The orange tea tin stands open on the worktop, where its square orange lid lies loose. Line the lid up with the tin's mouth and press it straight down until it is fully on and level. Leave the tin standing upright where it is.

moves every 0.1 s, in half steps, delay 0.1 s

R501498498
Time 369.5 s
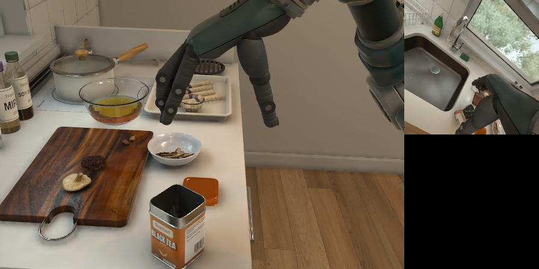C529 R507548358501600500400501505096t515488623i521606624m504606625r487607622l472604602e580553396

R501506512
R501516535
R500530564
R499540583
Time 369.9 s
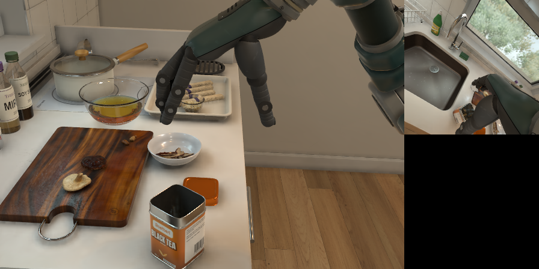C529 R507551365501600500400501505096t515488623i521606624m504606625r487607622l472604602e583557396

R498546594
R499546598
R498548596
R498550596
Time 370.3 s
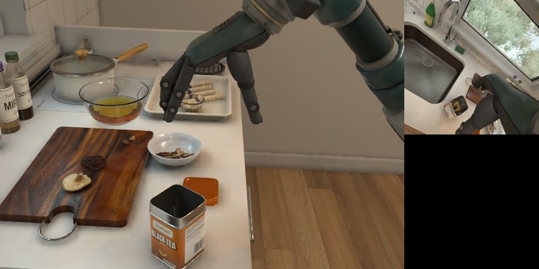C529 R507561385501600499400501505096t515488623i521606624m504606625r487607622l472604602e591566396

R498552594e528534495
R498552594
R497554592
R499556591502500501500
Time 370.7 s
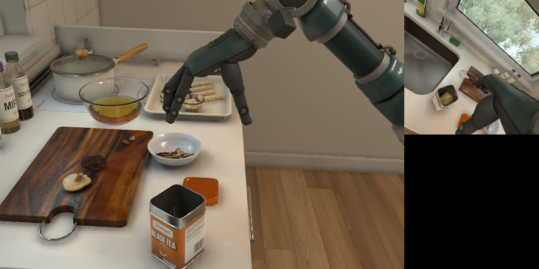C529 R506572405501600499400501505096t515488623i521606624m504606625r487607622l472604602e595570395

R498560587
R498562585
R497568583e499510498
R498572579e498508499
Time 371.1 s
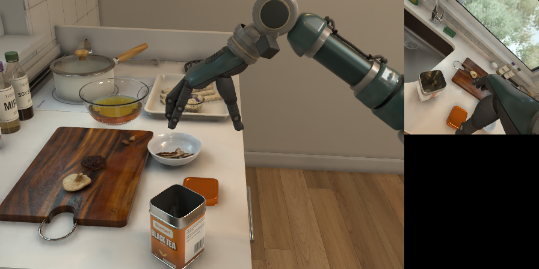C529 R505586423501600500400501505096t515488623i521606624m504606625r487607622l472604602e597572395

R497574567
R500578554
R499568535
R501556518
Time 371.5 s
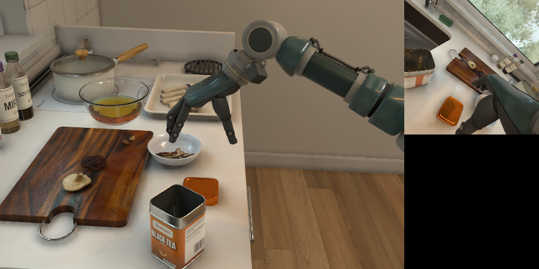C529 R505601435501600500400501505096t515488623i521606624m504606625r487607622l472604602e596572395

R502534506
hold
hold
hold
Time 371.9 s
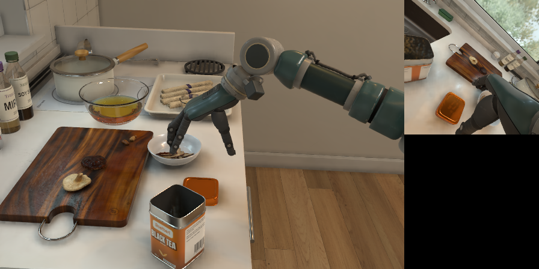C529 R505606436501600500400501505096t515488623i521606624m504606625r487607622l472604602e597572394

hold
hold
R501498496
R502496493
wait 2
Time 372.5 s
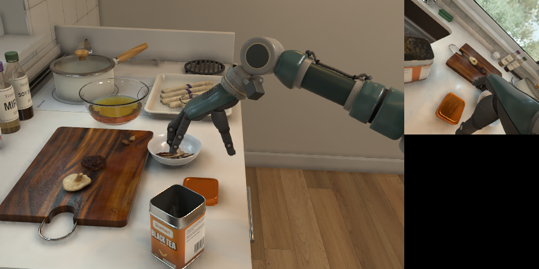C529 R505605436500600500400500505096t515488623i521606624m504606625r487607622l472604602e597572394

hold
R502520493t500503501i500497501m500497500r500497500l500498501
R503542489t500504501i500498501m500499500r500496500l500497502
R505566486t500515503i500493502m500496500l500498501
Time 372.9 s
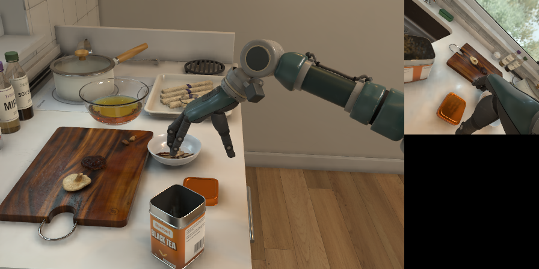C529 R505610435501600500400501505096t515490624i521604625m504605625r488604622l472603603e598573394

R503576487t500502501i500497501m500498500e513518495
R503574489t500497500i500501500m500498500
R502562493
R501544496
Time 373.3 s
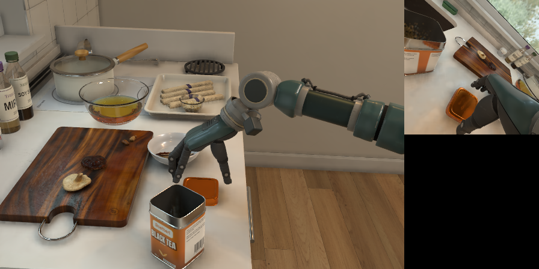C529 R506624433501600500400501505095t515492624i521601626m504603625r488603622l472599605e600575393

R501530498
R501514498
hold
hold
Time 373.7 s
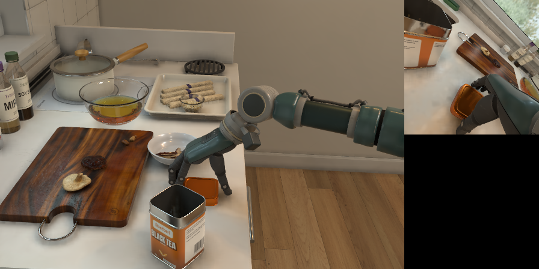C529 R506629433501600500400501505095t515491624i521601626m504602625r488603622l472599605e600575393

hold
Rt500505501i500498500m500494500r500495500l500495502
Rt500511501i500492500m500489500r500489500
Rt500511500i500492499m500488500r500488500l500495502
Rm500495500r500495500l499498501
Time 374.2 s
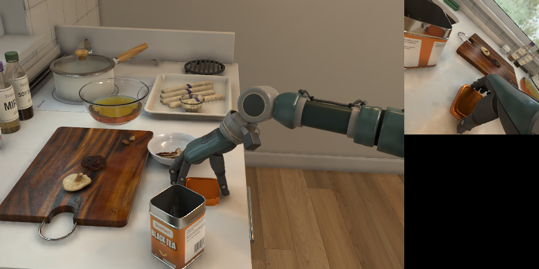C529 R506628433501600500400500505079t515500625i521594626m504594625r488593622l473591608e600575393

Rt500499500i500504500m500499500l499502499
Rt500514503i500498502m500497500r500499500
Rt501528502i500489502m500493499r500496500
Rt501531501i499485502m500491500
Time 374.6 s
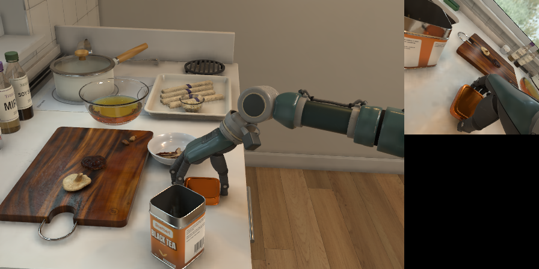C529 R506628433501600500400500505077t516502626i521594627m504594625r487592622l473590609e600575393

R501484496t500529499i499486501m500488499r500494500
R500458494l499503499
R501430487500506500500t499528499i500485501r501494500
R498408478500516500500i500486501
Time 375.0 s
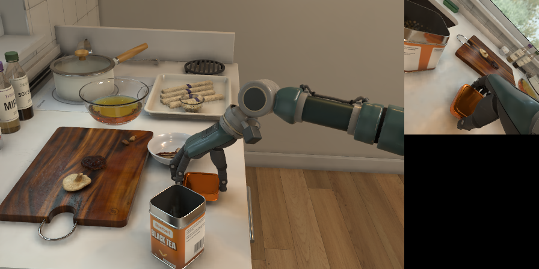C529 R505621432500600500400500506076t516502626i520594627m503593625r487592621l473590609e601575393

R494400462500524500500t498529499e506502498
R490402447500530500500e502502499
R487412433500532500500e498498501
R483426420500532500500e490492503
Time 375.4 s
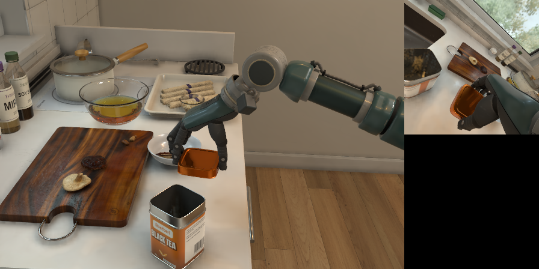C529 R503602423500600501403500525076t516502626i521593627m503593625r487592621l472591609e602575393

R480442408498532501500
R478460398498534501500
R477478396498534501500
R478494400500534500500
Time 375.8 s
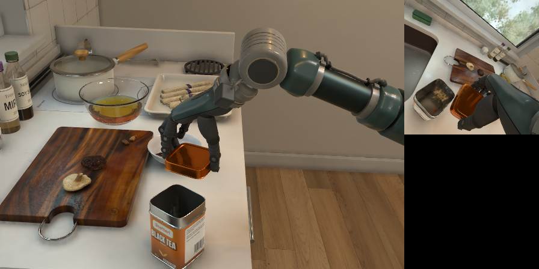C529 R499593404500600500412500547076t516502626i521593627m503593625r487592621l472591609e599571394

R482502416500530500500
R485508436498526501500
R492506461498518501500t497529499m501489500
R497504482
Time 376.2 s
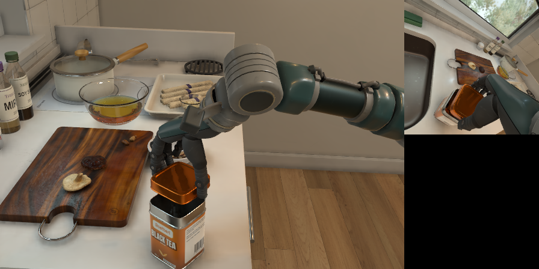C529 R495595390500600500422500562076t515502626i521593627m504593625r487592621l472591609e593567395

hold
hold
hold
R501512496506500500500
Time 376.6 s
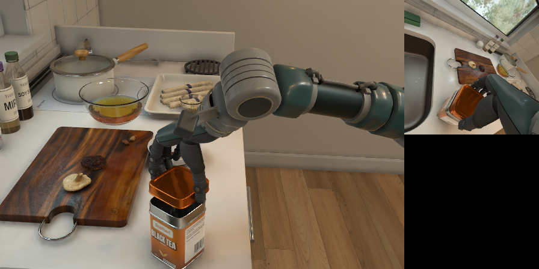C529 R495595390500600500422500563076t514502626i521593627m504594625r487592621l472591609e592567395

R498524494511500501500
R498526494513500501500
R501518496509500502500
R501510498
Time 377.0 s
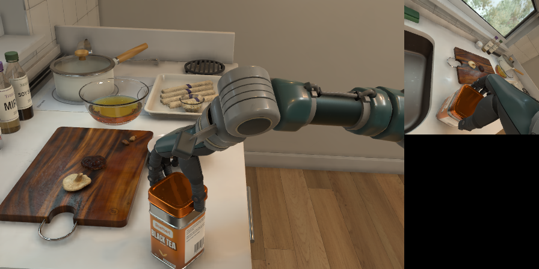C529 R495599390499600507422495563076t514502626i521593627m504594625r487592621l472591609e593567395

R502506501
R501502504
R501500504
R502500501t500529499i500487501
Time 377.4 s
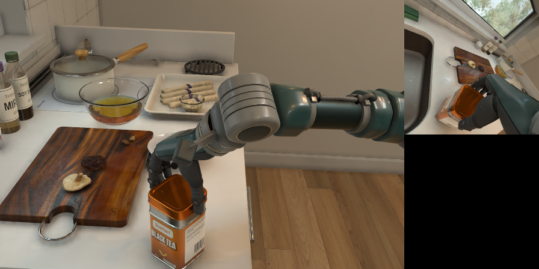C529 R495600391499600508422495563076t514502626i521593627m504594625r487592621l472591609e593567395

R502502499496502499500
R502504499494500500500e504508499
R501504498492500500500e504510499
R501502498492500500500
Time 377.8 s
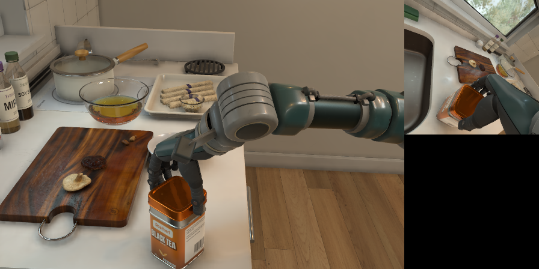C529 R495602391500600504422497563076t515502626i521593627m504594625r488592621l472591609e593568395

R501500498492500500500
R501500498496500499500
hold
hold
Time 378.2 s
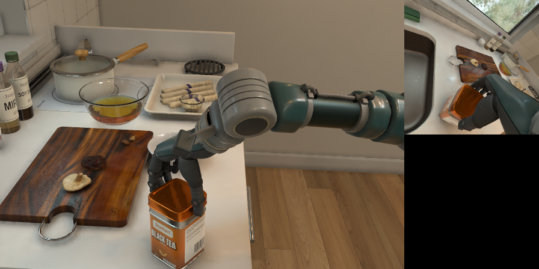C529 R495602391500600500423500563076t515502626i521593627m504594625r488592621l472591609e593568395

hold
hold
hold
R504500499
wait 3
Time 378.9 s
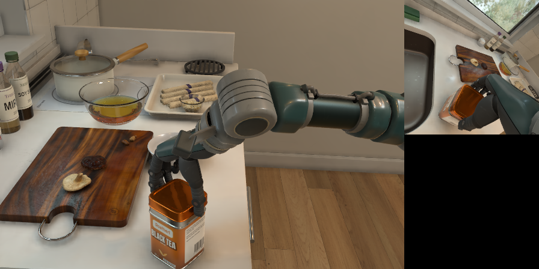C529 R495602391500600500423500563076t515502626i521593627m504594625r488592621l472591609e594568395

R501506498t500522500i500490501m500491500r500495500l500501500
R501512498t500507500i500497500m500497500r500498500
Rt500499500i500501500m500501500r500501500
Ri500501500r500502500l500501500
Rm500501500r500501500
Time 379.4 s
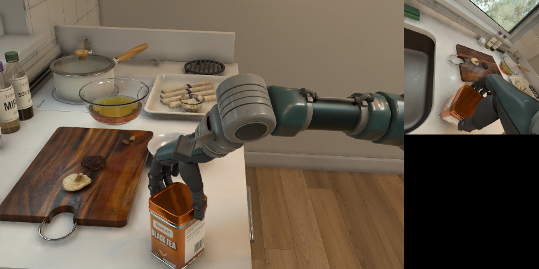C529 R495604391500600500423500563080t515500626i521595627m504595625r487593621l472592608e594568395

R501494498
R501482498
R501470498
R502468499i500499501
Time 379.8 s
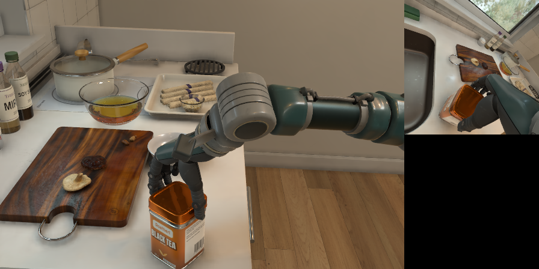C529 R495602391500600500423500563081t515500626i521595627m504595625r487594621l472591608e593568395

R502474501
R502484501t500502501
hold
hold
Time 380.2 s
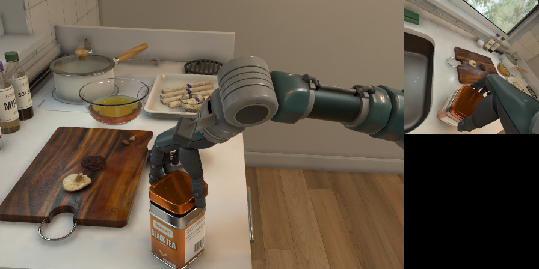C529 R495597391500600500423500563081t515499626i521596627m504595625r487594621l472591608e593567395

Rt500497499i500506498m500499500r500502500l500505498
Rt501504500i500502499m500497500r500501500l500504498
Rt501517502i500496501m500494500
Rt501530501i499489502m500491500
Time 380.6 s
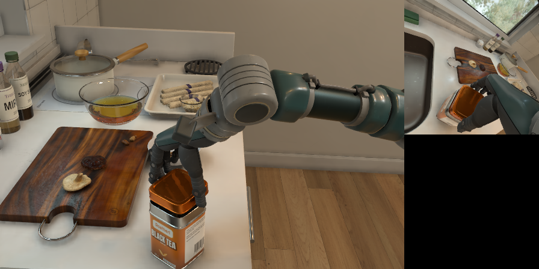C529 R495597391500600500423500563080t515500626i521596627m504594625r487595621l472595607e593567395

Rt501529500i499489502m500490500
Ri500488501m500489499r500499500
Rt500526499i500487502
Rm501488499
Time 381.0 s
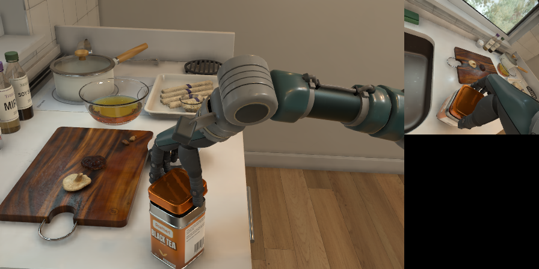C529 R495597391500600500423500563077t516504627i521596627m504595625r487595621l472595606e593567395

Rt499526499i500486502m501487500r500494501l500499501
hold
hold
R504500493496500507500
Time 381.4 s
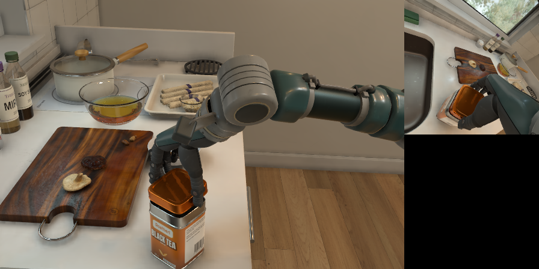C529 R495597391500600500423500563076t515503626i521595627m504594625r487593622l472595607e593567395

R505504488493500514500t499528499r501497500
R508510490497500513500
R504512493503500505500
R501510498
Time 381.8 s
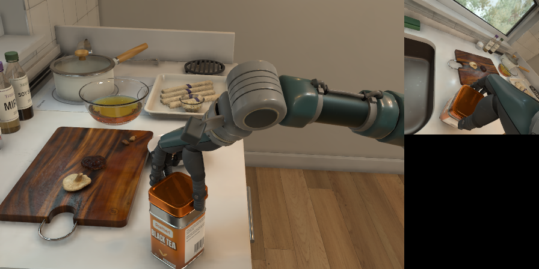C529 R495599390493600498423496563076t515503626i521595627m504594626r488593622l472594607e597570395

R500504500
R501502504
R501500504
R501502502498500501500
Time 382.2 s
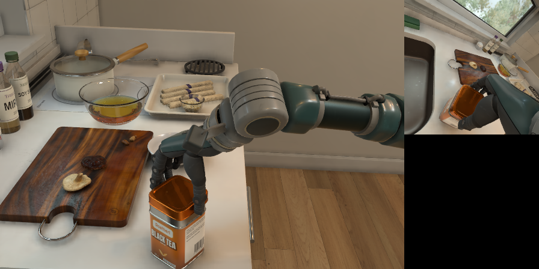C529 R495600390493600499423495563077t515503626i521595627m504594626r488593622l472594607e597570395

R500504500496500501500
R502504499494500500500
R501504498491500498500
R501502498491500498500
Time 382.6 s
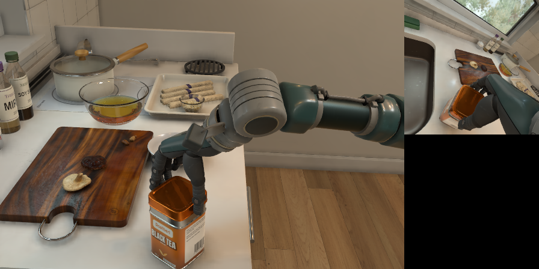C529 R495601391493600496423498563077t515503626i521595627m504594626r488593622l472594607e597570395

R501502498492500500500
hold
hold
hold
